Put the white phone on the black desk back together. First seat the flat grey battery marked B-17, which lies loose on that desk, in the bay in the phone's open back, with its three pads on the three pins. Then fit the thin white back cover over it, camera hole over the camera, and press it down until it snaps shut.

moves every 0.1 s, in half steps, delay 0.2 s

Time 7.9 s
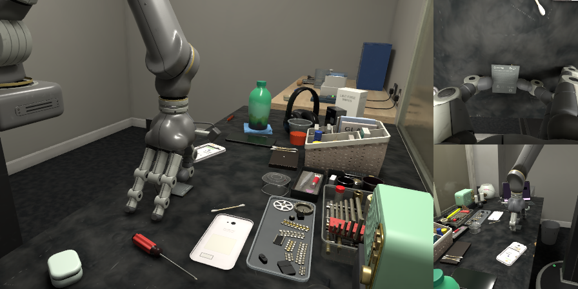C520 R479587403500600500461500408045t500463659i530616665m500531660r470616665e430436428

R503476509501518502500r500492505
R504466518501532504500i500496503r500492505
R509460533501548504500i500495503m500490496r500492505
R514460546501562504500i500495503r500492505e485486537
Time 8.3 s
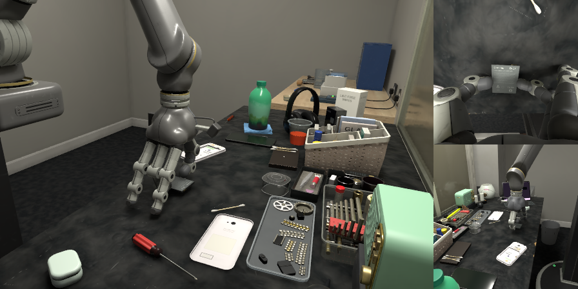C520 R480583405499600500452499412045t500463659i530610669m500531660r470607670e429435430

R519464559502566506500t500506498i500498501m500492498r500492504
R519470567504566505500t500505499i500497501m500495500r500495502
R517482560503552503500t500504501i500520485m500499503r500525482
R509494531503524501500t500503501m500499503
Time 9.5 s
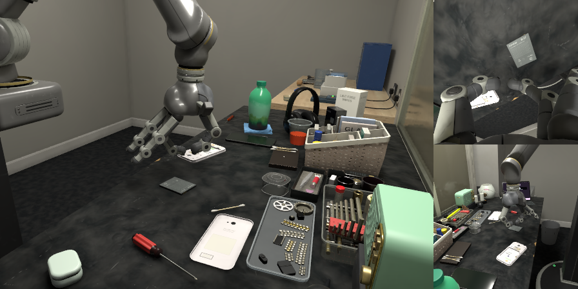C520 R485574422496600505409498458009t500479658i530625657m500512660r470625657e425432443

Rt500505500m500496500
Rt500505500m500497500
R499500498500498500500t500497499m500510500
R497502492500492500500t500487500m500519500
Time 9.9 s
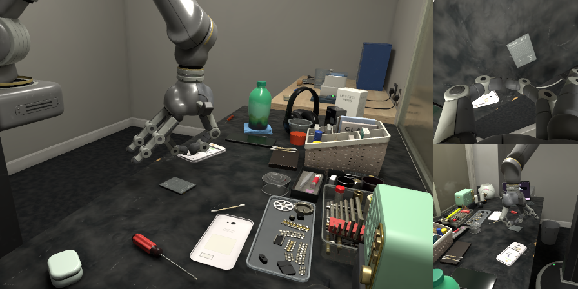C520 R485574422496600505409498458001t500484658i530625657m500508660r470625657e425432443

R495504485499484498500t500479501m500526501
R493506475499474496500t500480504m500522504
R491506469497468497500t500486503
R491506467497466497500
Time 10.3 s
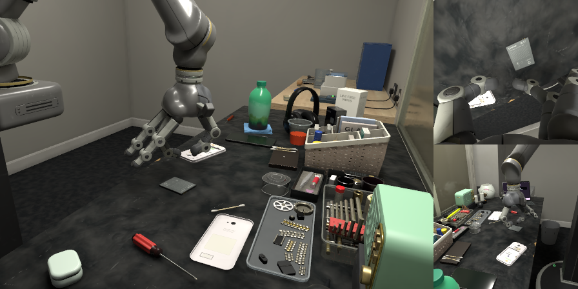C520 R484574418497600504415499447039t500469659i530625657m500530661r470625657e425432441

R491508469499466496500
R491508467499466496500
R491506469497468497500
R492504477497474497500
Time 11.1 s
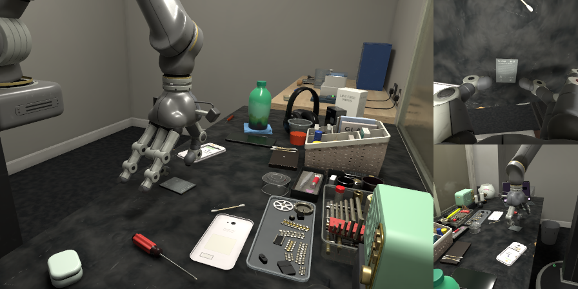C520 R481577408500600500443500418052t500461661i530625657m500537664r470625657e424431434

R500510500
R500522500
R500534500
R497538499
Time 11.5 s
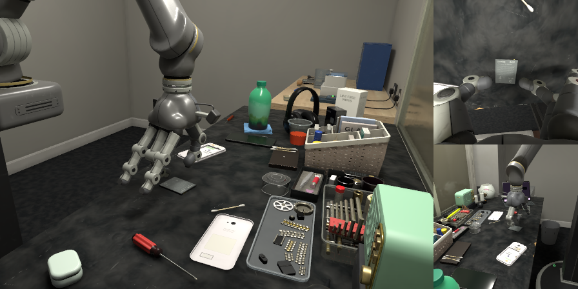C520 R481579407500600500443500418052t500461661i530625657m500537664r470625657e425431434

R500532500
R500522500
R500512500
R498508501
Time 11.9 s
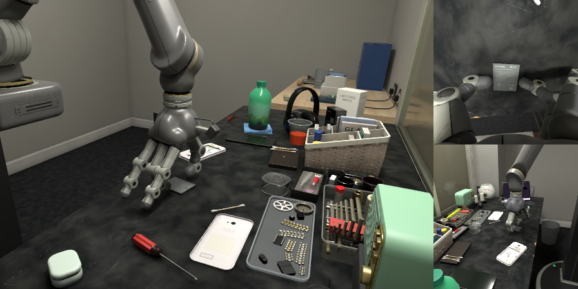C520 R481586407500600500443500418052t500461661i530625657m500537664r470625657e431436433

hold
hold
Rt500506497m500495497
hold
hold
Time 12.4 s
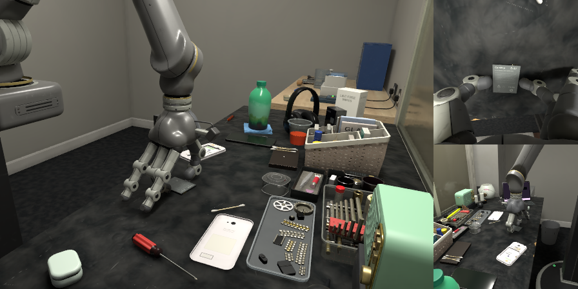C520 R481587407500600500443500418052t500461661i530625657m500537663r470625657e431436433

Rt500497500m500501500
Rt500499501i500499501m500498500r500498502
Rt500500501i500496503m500496499r500493506
Rt500502500i500494505m500496498r500493506
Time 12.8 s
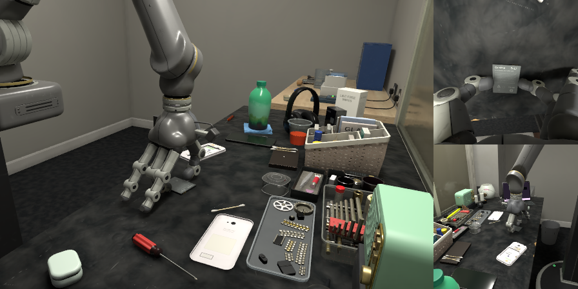C520 R481587407500600500443500418046t500464659i530625657m500534661r470625657e432436433

Rt500503498i500494505m500495498r500492506
Rt500504497i500492506r500493505
Rr500494505
Ri500494504m500495498r500493505
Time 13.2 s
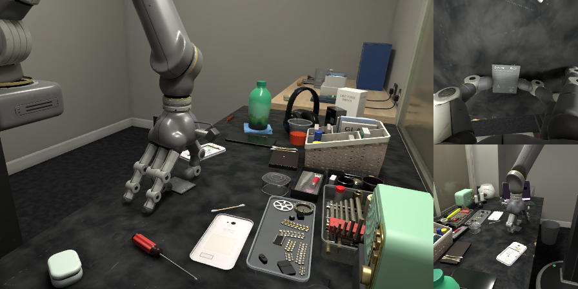C520 R481587407500600500443500418045t500464659i530618663m500532660r470616664e432436433

R500498500t500504498i500493505m500494498r500493505
R501492502i500492505m500493497r500496503
R503482508502510499500t500505498i500492505m500492497r500494504
R505468515503528501500i500492505m500491497r500494504e481486511
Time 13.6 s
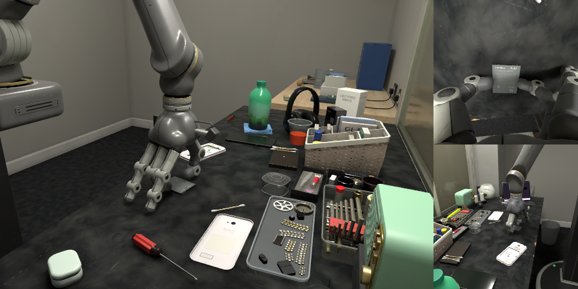C520 R481586407499600499443499418045t500464658i530611668m500533660r470611668e431436433

R508458529503544503500i500492505e479484524
R513456544504558505500i500492505r500495503e482486540
R519460561504564505500e487492547
R521468573504566505500i500496502r500496502e489496548
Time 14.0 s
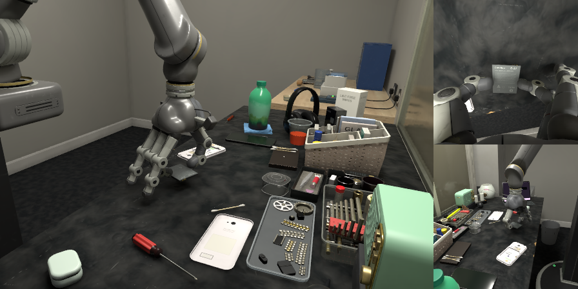C520 R482578414498600502420500440045t500464658i530601673m500532660r470606671e427433439

R523476583504568505500e493500547
R527484588506568504500r500496502
R527494590505566502500
R526502591507566502500i500498500m500491496r500496502
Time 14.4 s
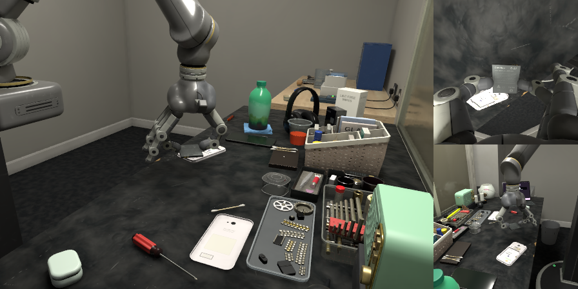C520 R488572432497600507401498488045t500464658i530597676m500532660r470602673e425432450

R525508589507566502500
R522516581506568500500
R519524572508564499500e502522567
R515530560508558497500t500506498i500499501r500498501e504532577
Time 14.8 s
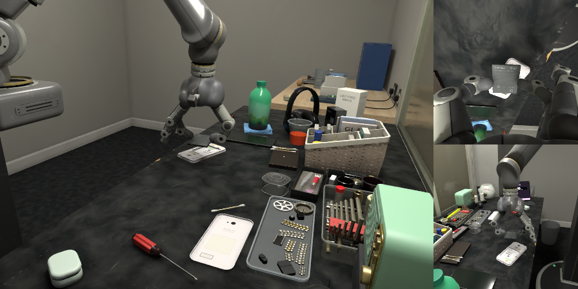C520 R494574451501599512408496539045t500464658i530595676m500532660r470598675e426435461

R512530547506542498500e504530564
R508524529504522499500e506520534
R503516514503508497500e504510511
Re501502502
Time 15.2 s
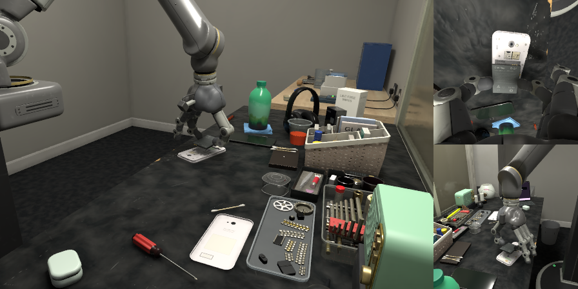C520 R496580461506599515424494565045t500464658i530595676m500532660r470597676e427441473

hold
hold
hold
R499504498
R499510498e506510511
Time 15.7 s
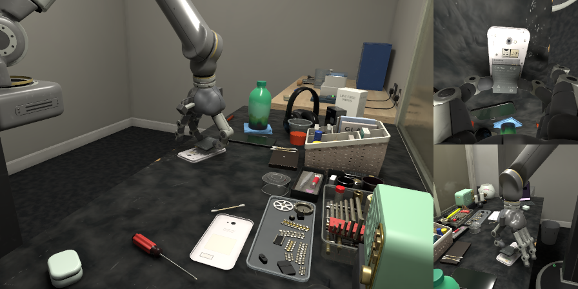C520 R497581462507598516425495566045t500464658i530594677m500532660r470597676e427442475

R499514498e507516519
R500514500e506514517
R497508499e505512513
R497504497e502508512
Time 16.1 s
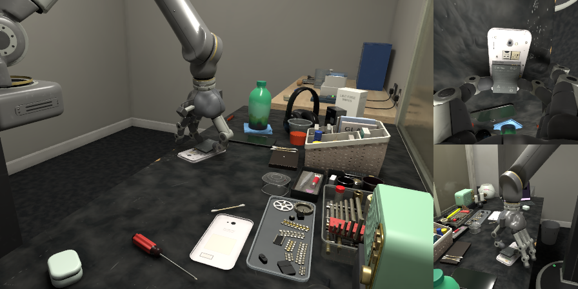C520 R496583462507598516425495566045t500464658i530594677m500532660r470597676e428444477

Re500508513
R499502498
hold
hold
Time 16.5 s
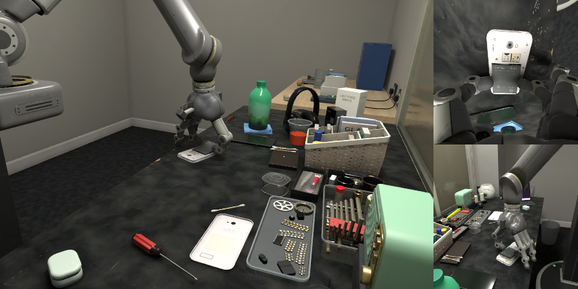C520 R496584462507598516425494566045t500464658i530595677m500532660r470597676e429446480

hold
Rt500504498m500493497
Rt500501499m500498499
Rt500499501i500499500m500501500
Rt500498503i500499500m500502500
Rt500498505i500500501m500503501
Rt500500501i500500501
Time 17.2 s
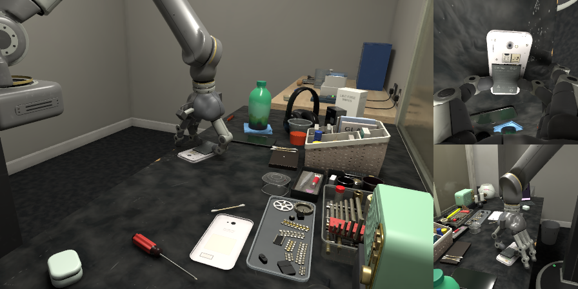C520 R496584462507598516425494566045t500464658i530595676m500532660r470597676e429446480

R498502501500500500500t500500499
Ri500500499
R500502500i500499500
Rt500499501i500501499
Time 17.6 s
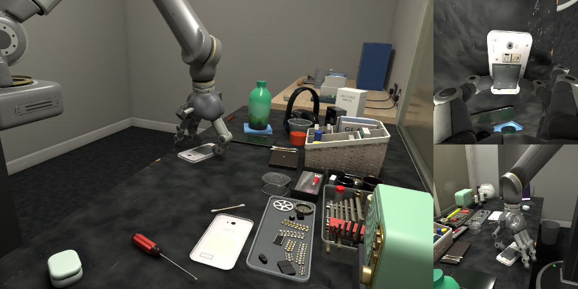C520 R496584461507598516425494566048t500464660i530596677m500535661r470597676e429446480

Ri500499500
Rt500499500
hold
Rt500503498i500529481m500496499r500528481
R501496502498500501500t500511499m500488499e493506517
R502492506494500502500t500511499e490512531
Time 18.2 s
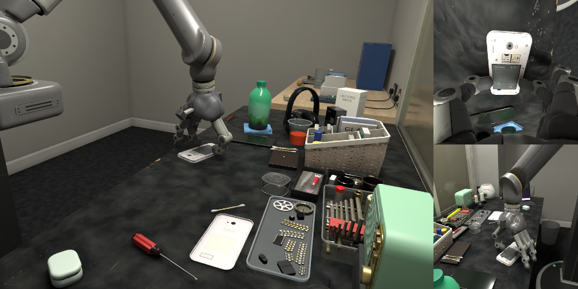C520 R496584461507598516425494566049t500463659i530596676m500535661r470597676e429446480

R509492514487500505500t500507499m500494499e485528554
R512496517482502509500t500504500m500496500e483550578
R511504519482502509500t500500499i500500501m500497499r500500499e484568588
R510508518483500506500t500506496i500495504m500487494r500495504e486576586
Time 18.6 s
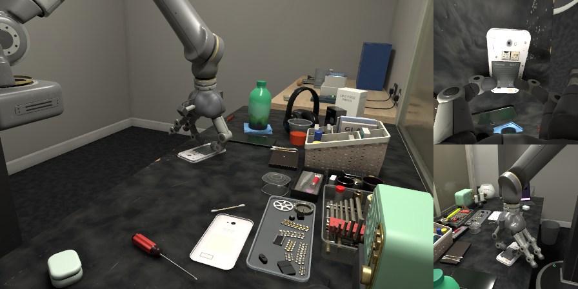C520 R497583463505599512426496567029t500472658i530624658m500525660r470624658e427449487

R508510510t500500499i500499500m500498499r500501500e491560558
R503514503t500506497i500498502m500490496r500498502e497536529
R499514498500500500500t500499502m500506504r500503498e502524516
R500512500i500506494e501520515
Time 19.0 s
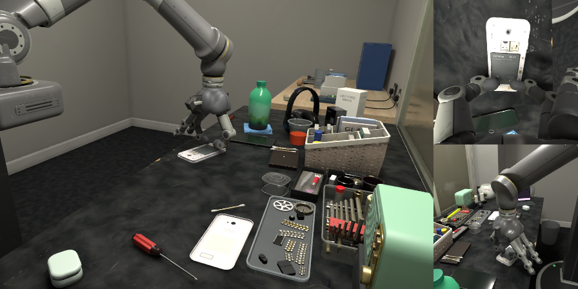C520 R499585466500600500426500567018t500476656i530619662m500517657r470622659e424463504

R500510500e500518513
R500510500i500504496m500505502e500518511
Rm500506502
R498510501t500496503m500507503
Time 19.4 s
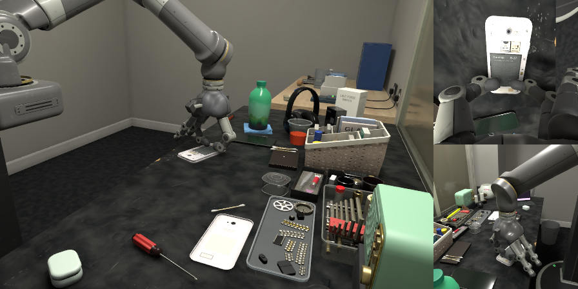C520 R499586466500600500426500567018t500477656i530621661m500519658r470625657e424468507

hold
Rt500495504m500507504
Ri500505496m500508504
R498504501t500494505e499508504
R497496499m500508505e495510510
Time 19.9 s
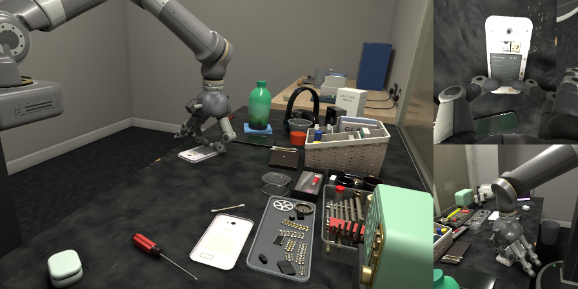C520 R499586466500600500426500567020t500477656i530621660m500520658r470625657e424469508

R497484497t500494504i500501499m500507504e490512514
R496472495e486510515
R490464489t500501499m500498499e484504514
R484462484t500503498m500495498e483490506
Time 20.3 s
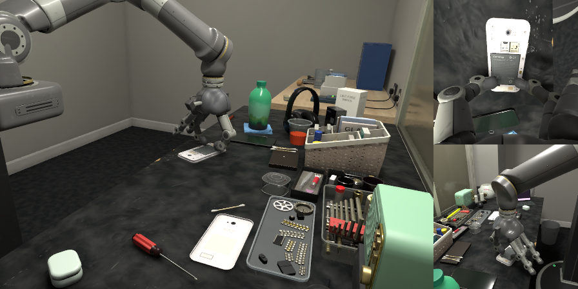C520 R499584466500600500426500567033t500472660i530625657m500528663r470625657e422471510

R486468484m500495497e490480495
R489476487t500502498m500496498
R495488493m500498499
Rt500501499
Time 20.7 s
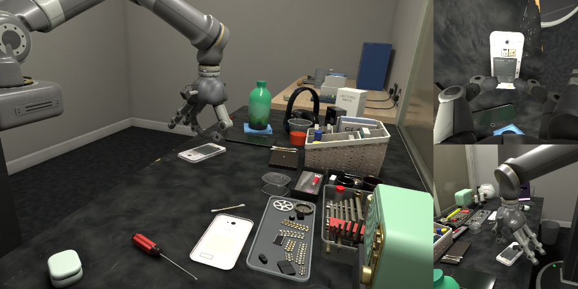C520 R496576462500600500426500567028t500474659i530625657m500524661r470625657e419469511

hold
hold
R498494501
R499488498
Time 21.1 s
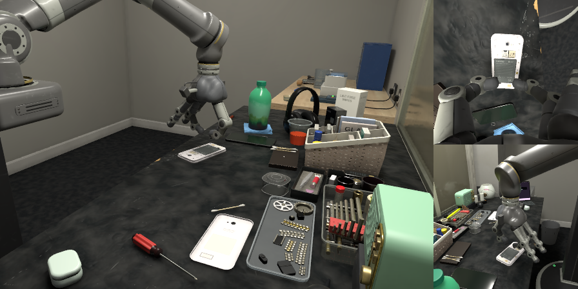C520 R495575462500600500426500567025t500475658i530625657m500523660r470625657e418468510

R501480491500498500500
R503472478500496500500
R505468449500492500500
R508468419500488500500
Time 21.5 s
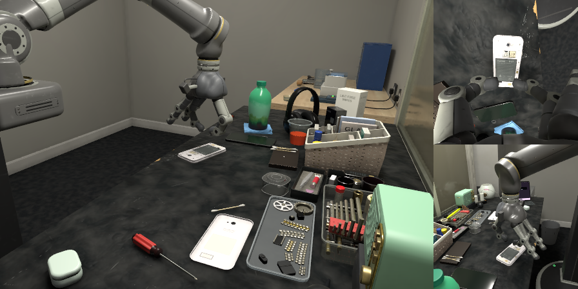C520 R496571460500600500425500566025t500475658i530625657m500523660r470625657e418465509

R510472401500486500500
R510480397500488500500
R510486395500490500500
R510490395498490501500
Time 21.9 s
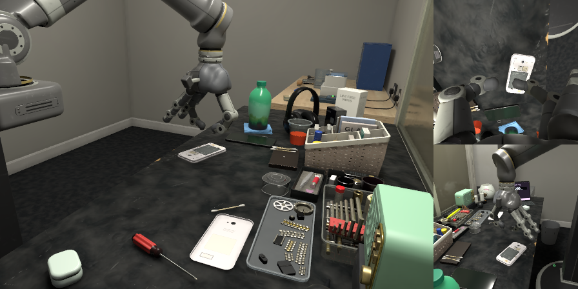C520 R497565442500600501420500559025t500475658i530625657m500523660r470625657e424460501

R512494394498492501500
R510498395500492500500
R511500392499492498500
R511502392499492498500
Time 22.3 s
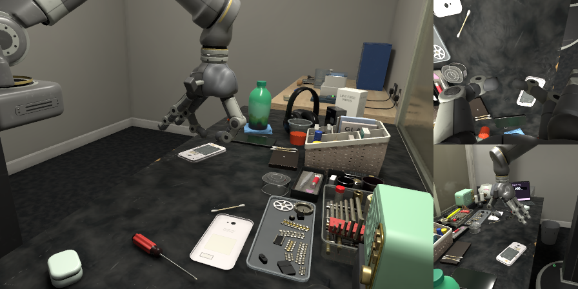C520 R500564419499600500416499554025t500475658i530625657m500523660r470625657e435458487

R510504395500490500500
R510508395500490500500
R510512395497492499500
R510516395497492499500
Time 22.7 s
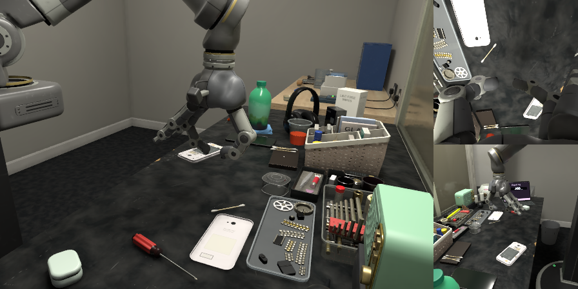C520 R502565392499600501411499546025t500475658i530625657m500523660r470625657e448459466

R510522397499490498500
R509526399499490498500
R507532413499490498500
R507536430499492498500
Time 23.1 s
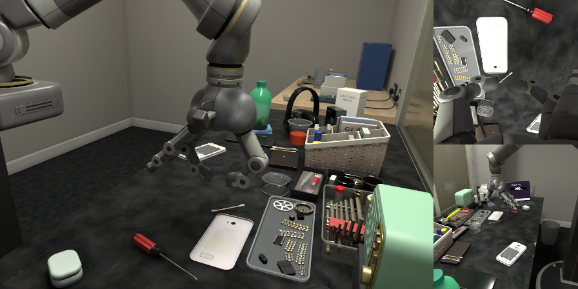C520 R504569372499600501409499540025t500475658i530625657m500523660r470625657e455464452

R504532452
R503522473
R501510491
hold
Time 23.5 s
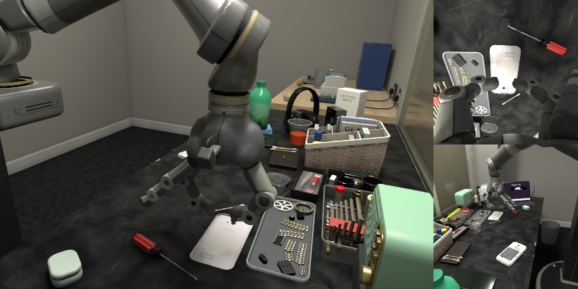C520 R505576357499600501407499536025t500475658i530625657m500523660r470625657e460471437

hold
R500498500
hold
hold
R500512500
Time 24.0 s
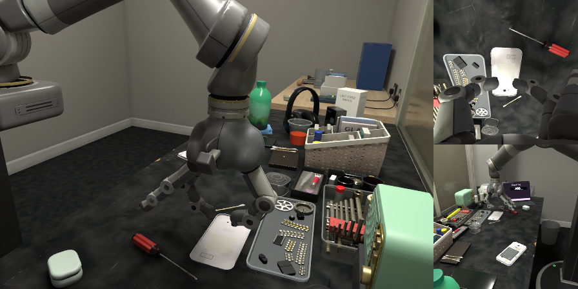C520 R505576357500600500407500536025t500475658i530625657m500523660r470625657e460472437

R499526503
R497538503500498500500
R497542503
R498534501
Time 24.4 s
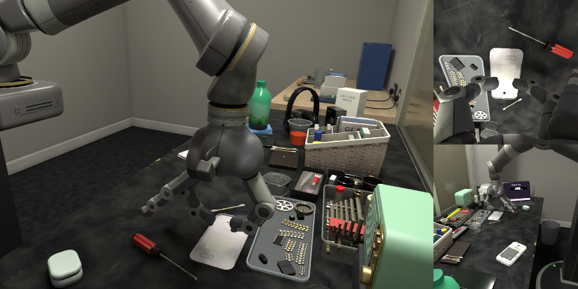C520 R505580357500600500407500536025t500475658i530625657m500523660r470625657e461473437

R498524501
R498516501
R498512501
R492508503
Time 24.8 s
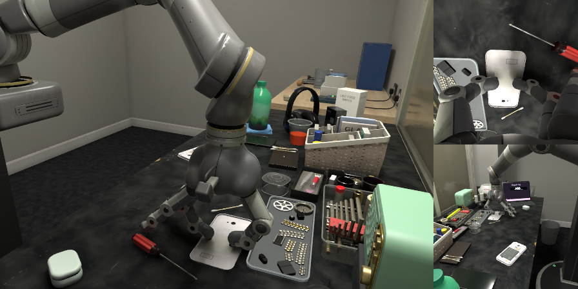C520 R505587358500600500406500535025t500475658i530625657m500523660r470625657e462477437

R489506504
R487504505
R485502505m500503502
R489496504t500499501
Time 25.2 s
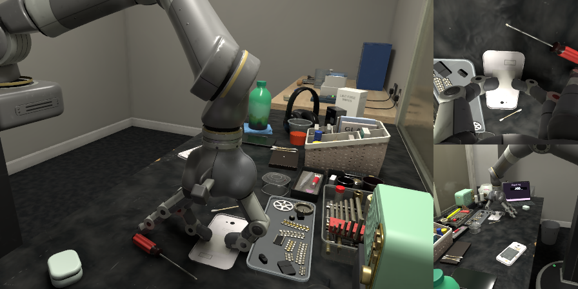C520 R503588358500600500407500536023t500475657i530625657m500521659r470625657e462476437

R494488502
R498482501m500502501
R500482500m500501500
Rm500499500
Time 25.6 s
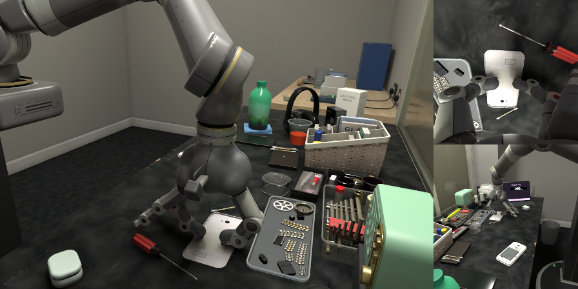C520 R501586359500600500407500536026t500475658i530625657m500524660r470625657e461474438

R500496500
hold
Rt500501500
Rt500497500m500504500
R500498500t500488501m500513501
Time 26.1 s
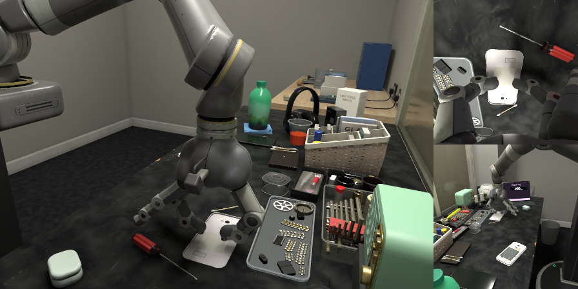C520 R501584358500600500407500536025t500474658i530625657m500523660r470625657e461473438

R500494500t500485508m500521514
R500490500t500482514m500516513
R501488502m500511511
R501488502
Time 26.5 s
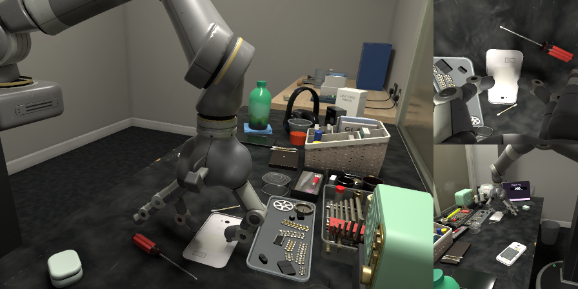C520 R501584358500600500407500536051t500464662i530625657m500538668r470625657e461473438

R500490500
R500492500
R500492500
Rt500501499
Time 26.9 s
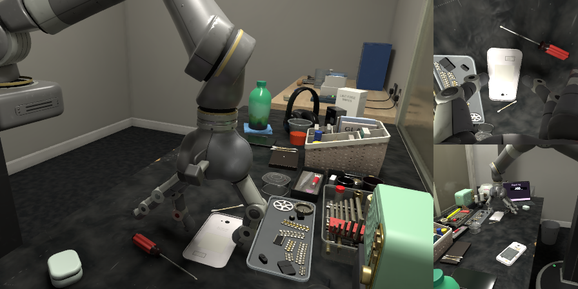C520 R501581359500600500407500536069t500452674i530625657m500545675r470625657e460472439

hold
hold
R502506499
R504510499
R502514499500502500500
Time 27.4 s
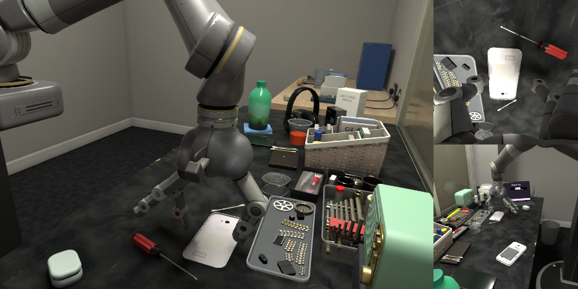C520 R501580359500600500407500536068t500453673i530625657m500545675r470625657e460471439

R500516500
R500514500
R500508500
R500506500
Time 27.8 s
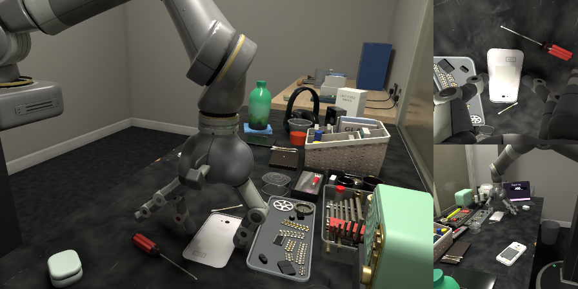C520 R502583358500600500407500536068t500453673i530625657m500545675r470625657e461473438

hold
hold
R500510500t500503496m500495494
R500514500t500505492m500494492
R499516503
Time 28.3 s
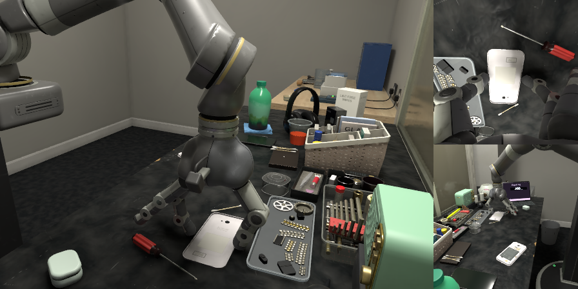C520 R502584358500600500407500536067t500454672i530625657m500544674r470625657e461474438

R497512503t500505493m500496493
R498508501m500495493
Rt500503497m500495494
Rt500502497m500500501
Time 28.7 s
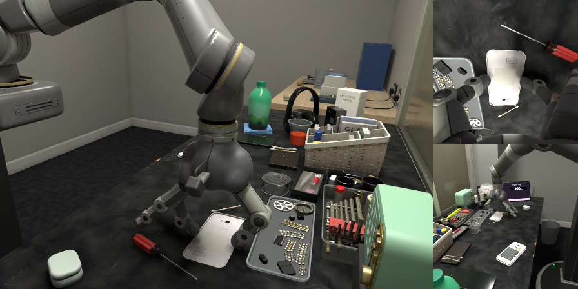C520 R502586358501600500407500536057t500458664i530625657m500538665r470625657e461474438

Rt500502502i500499501m500496500
Rt500503504i500496503m500492499r500497502
Rt500505504i500493506m500487496r500493506
Ri500493506r500492507
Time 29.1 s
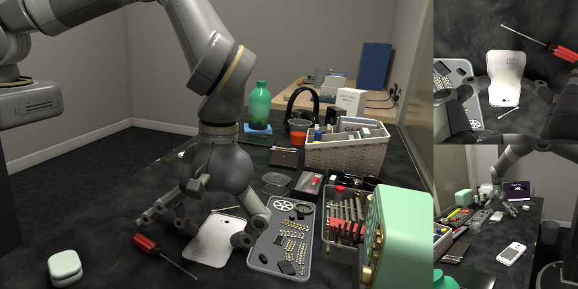C520 R502586358500600500407500536058t500459662i530625657m500540664r470625657e461475438

R500500500t500507498i500492506m500487494r500492506
R501496502i500492506r500492506
R501488502498498501500i500492506m500488495r500492506
R499478503496496499500i500492505m500490497r500492505
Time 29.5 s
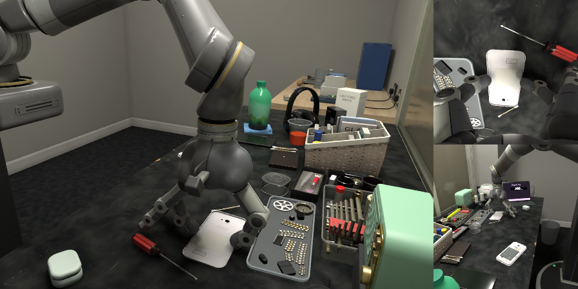C520 R502585358501600500407500536056t500458666i530616664m500538663r470615665e461474438

R499466509489486500500i500492505r500492505
R499460515480474498500i500492505r500496503
R500456525472466499500i500492505r500494503
R502456529468464501500r500496502e466464584
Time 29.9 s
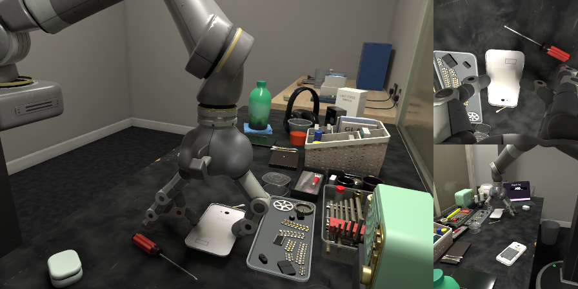C520 R502580359501600494404503528057t500457666i530606671m500537662r470606671e460471442

R504458530465464502500i500496502r500501499e464472591
R503462533462466501500e462484598
R501466538460468499500e456490603
R499470539459468498500t500509497i500499500m500490498e450494600
